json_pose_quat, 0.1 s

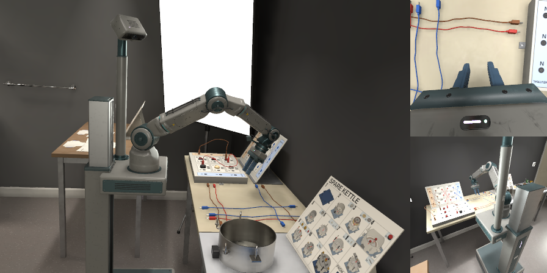R 570 5 135, -48 -7 -88, -17 98 2, 36. Base. Camera 170 -1601 683, 11 97 -23, 99 -9 7
{"arm": {"position": [0.570, 0.005, 0.135], "rotation": [0.248, 0.086, -0.965, 0.012], "gripper": 0.036}, "base": [0.000, 0.000, 0.000]}

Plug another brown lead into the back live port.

{"arm": {"position": [0.603, -0.059, 0.130], "rotation": [0.289, 0.231, -0.927, 0.069]}}
